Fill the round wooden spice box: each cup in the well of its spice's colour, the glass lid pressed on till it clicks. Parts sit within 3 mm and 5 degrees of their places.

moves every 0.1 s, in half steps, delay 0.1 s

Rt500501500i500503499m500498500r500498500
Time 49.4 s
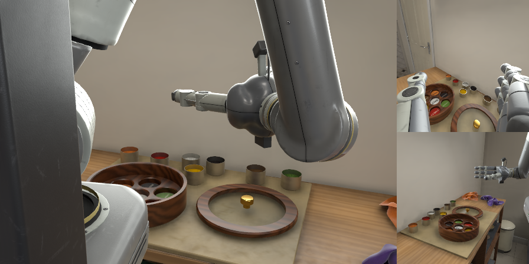C519 R518548442465507594594496535152t500408676i530590678m500590678r470590678e502453369

Rt500493496i500517492
Rt500509503i500518491m500481506r500481506
Rt500510503i500517490m500481505r500481505
Rt500512505i500516489m500481505r500481505
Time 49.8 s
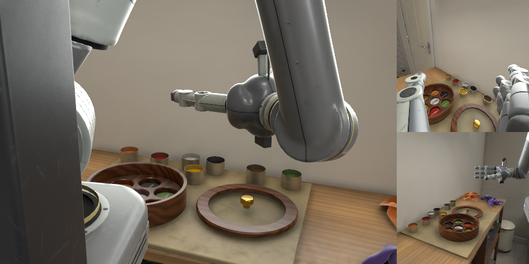C519 R518548443465507594594496535150t500408676i530605671m500581681r470581681e502453369

Rt500510503i500516488m500488502r500481503
Rt500509502i500514489m500490500r500481502
Rt500506501i500510492r500481501
Rt500506501i500506495m500493500r500481501
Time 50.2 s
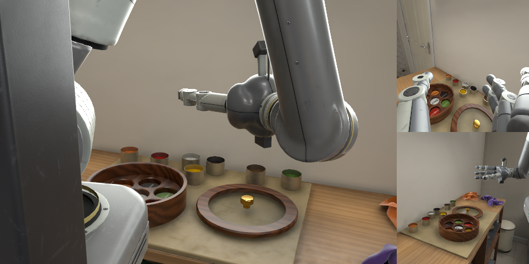C519 R518548442465507594594496535119t500421680i530622659m500564684r470558685e502453369

Rt500507501m500493500r500481500
Rt500507501m500493500r500481499
Rt500507501m500494499r500481498
Rt500507500m500495499r500482497
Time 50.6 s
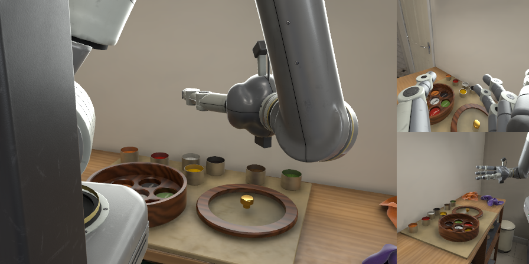C519 R518548442465507594594496535105t500428681i530626655m500556684r470536685e502453369

Rt500507500m500495499r500482496
Rt500507499m500495498r500482495 B495500500
Rt500507499m500495498r500483494 B482500500
Rt500507499m500495498r500483493 B467500500
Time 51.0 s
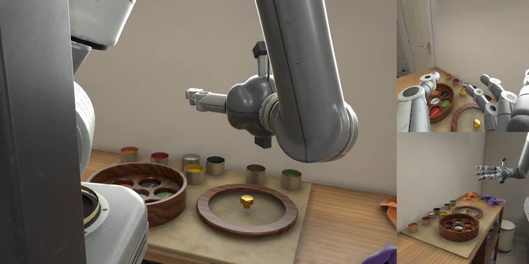C519 R518548441465507593594496535090t500436681i530626655m500549682r470514680e502453368

Rt500509499m500495498r500483493 B455500501
Rt500510498m500495498r500484492 B451500501
Rt500510498m500495498r500484491 B455500500
Rt500511497r500486491 B467500500
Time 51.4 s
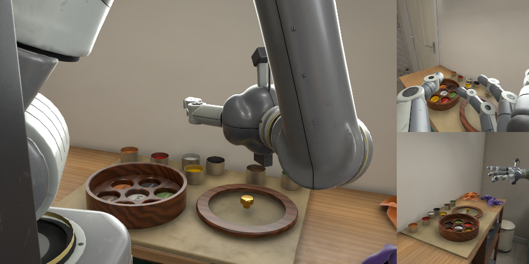C519 R515547421465507593594496535075t500445680i530626655m500543679r470495672e499453350

Rt500510497r500490492 B482500500
Rr500493493
Rr500496494
Rr500496495
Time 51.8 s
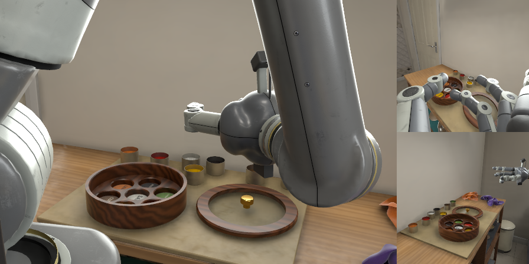C519 R514548415465507594594496535062t500456677i530626655m500541678r470482662e498453341

Rr500497495
Rr500497495
Rr500498495
Rr500498495
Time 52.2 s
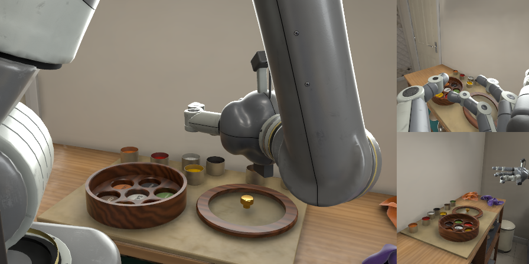C519 R514548415465507593594496535061t500456676i530626655m500541678r470479656e498453341

Rr500498495
Rr500498495
Rr500498495
R504496507497502499500r500498495
R511490517494504499500r500499495
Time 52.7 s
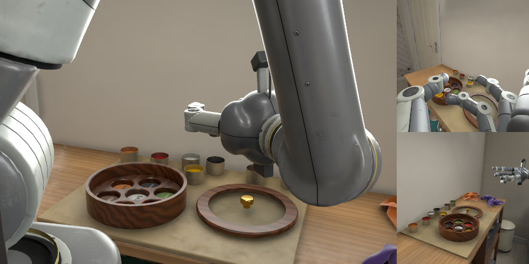C519 R514548415465507593594496535061t500456676i530626655m500541678r470476649e498453341

R518482532487508499500r500499495
R525474548480512498500r500499495
R529468557476514499500r500499495
R528466563473518498500r500499495
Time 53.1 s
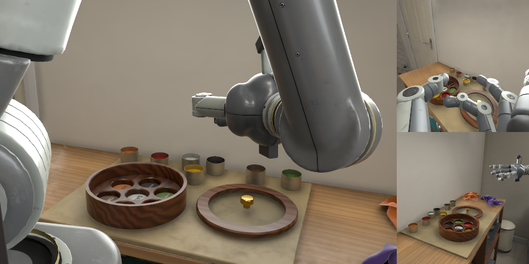C519 R519544422470516594595498530061t500457676i530626655m500541678r470474643e489449342

R522468564472520497500r500499495
R511468566469520496500r500500495
R497472566469522496500r500500495
R476480560469522496500r500500495
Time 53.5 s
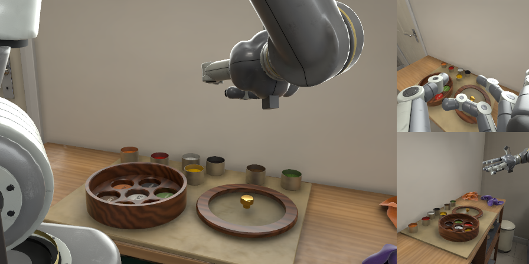C519 R523538436482537591598503518061t500457676i530626655m500541678r470473637e472445341

R455488549469522496500r500500495
R441498535472520497500r500500495
R434504518472520497500r500500495
R433508509472518497500r500500495e432502472
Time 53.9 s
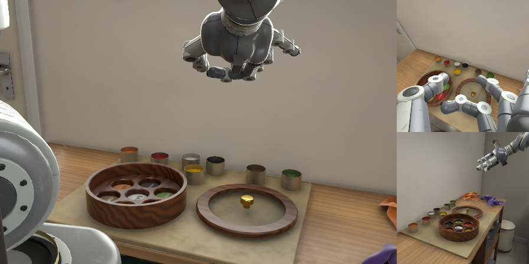C519 R515536447496556582600503503061t500457676i530626655m500541678r470473630e456443334

R435508506475516497500r500500495e435506484
R437512502476516496500r500501495e435508494
R436514500476516496500r500501495e435510498
R439516496477514498500r500501495e448510500
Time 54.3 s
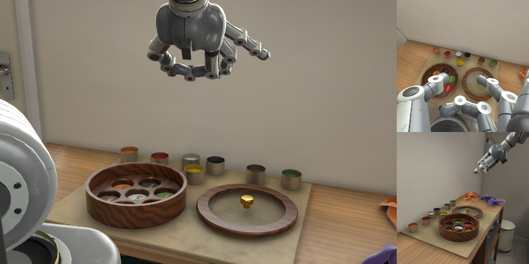C519 R501538448508571570599500489061t500457676i530626655m500541678r470474624e442444330

R446516496481512500500e463508497
R462510496487508501500e482504495
R476506496493504500500r500500499e497502495
R489502497496502500500e501500497
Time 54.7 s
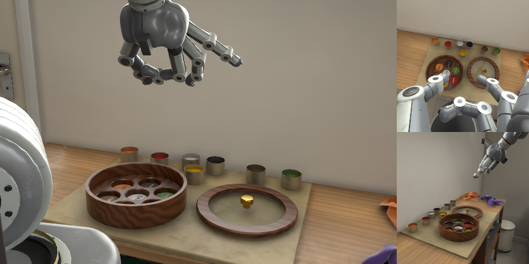C519 R489542447514580558598497481061t500457676i530626655m500541678r470475620e433446329

hold
hold
hold
R501488502e503500493
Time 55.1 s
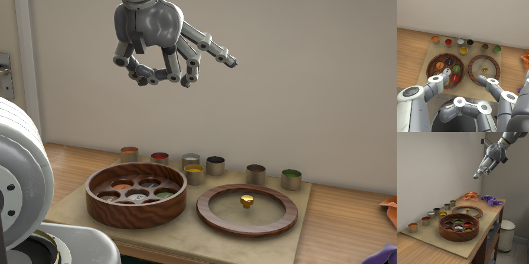C519 R488542447515581557598496480061t500457676i530626655m500541678r470475619e433446329

R500480507e510498494
R496500531
R494524554498502501500
R494534554
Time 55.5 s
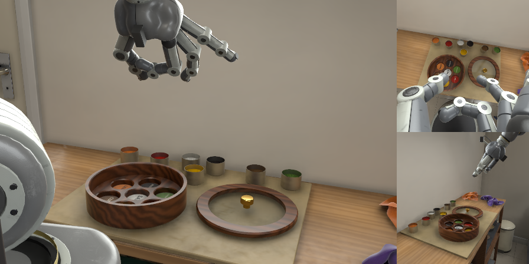C519 R487540450515581557598496480061t500457676i530626655m500541678r470475619e436445330

R495528541497502499500e558494536
R494526532
R494528535498500501500
R496526535
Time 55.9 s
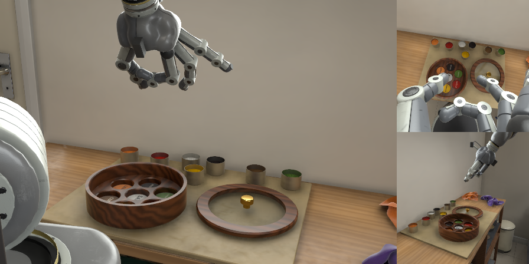C519 R486547459515583554598496479061t500457676i530626655m500541678r470475619e449443339

R496524531498502501500
R495524529
R494524532498502501500
R495526529
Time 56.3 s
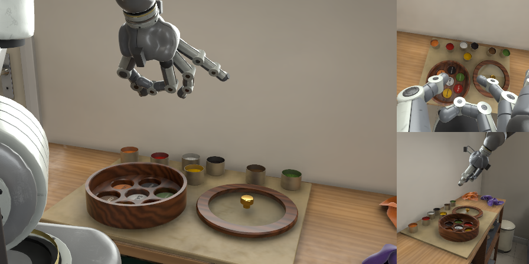C519 R485553467515584553597497478061t500457676i530626655m500541678r470475619e467444346

R497528533497502499500
R494538544496502500500
R493550556496504500500
R492560566496504500500
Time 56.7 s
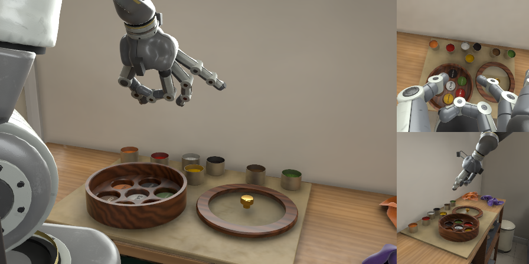C519 R484560475515585550597497477061t500457676i530626655m500541678r470475619e477448357

R488564571494504502500
R489568573494504502500
R490568575494504502500
R490568575494504502500
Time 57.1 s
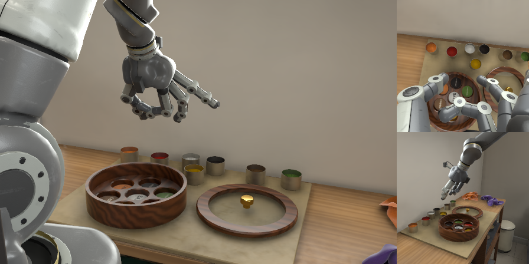C519 R482574491515588545596497474061t500457676i530626655m500541678r470475619e484459378

R490568575496504500500
R491564572496504500500e505570579
R492560569497504502500e504572571
R495552560e499564558
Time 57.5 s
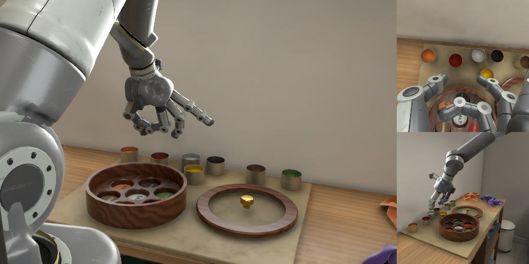C519 R479590507516590540596496471061t500457676i530626655m500541678r470475619e486475398

R495540548500502500500
R495526534
R497514521500500500500
R499506510
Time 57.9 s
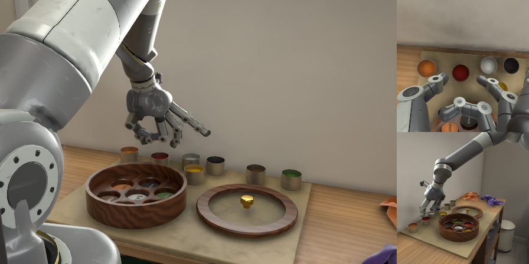C519 R478600518516591538595496469061t500457676i530626655m500541678r470475619e485487409

hold
hold
hold
hold
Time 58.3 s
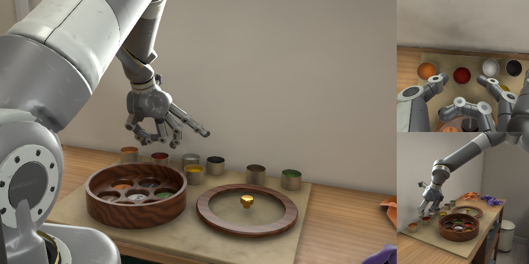C519 R478601519516591538595496469061t500457676i530626655m500541678r470475619e485488410

R501510502
R500522504
R500532507
R500534504
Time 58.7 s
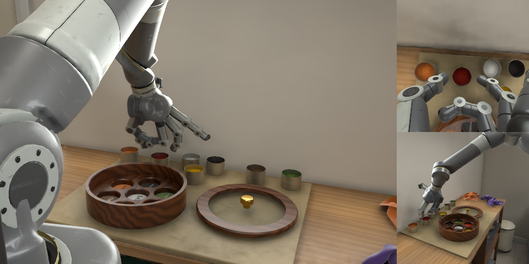C519 R478604520516591538595496470061t500457676i530626655m500541678r470475619e485490411

R501532502
R500528500
R500520500
R500512500
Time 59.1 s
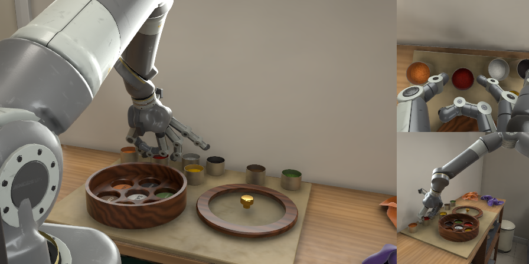C519 R478611521516591538595496470061t500457676i530626655m500541678r470475619e484494413

hold
hold
hold
Rt500509500m500492500
hold
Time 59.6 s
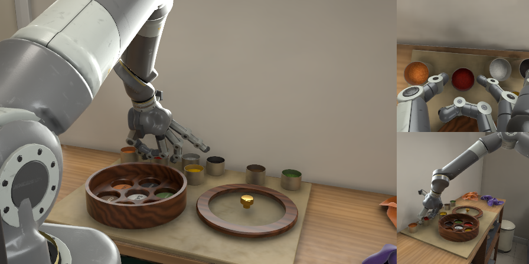C519 R478612521516591538595496469061t500457676i530626655m500541678r470475619e484494414

hold
Rm500496500
Rt500504499m500494499
Rt500506498m500491498
Rt500507498m500489497
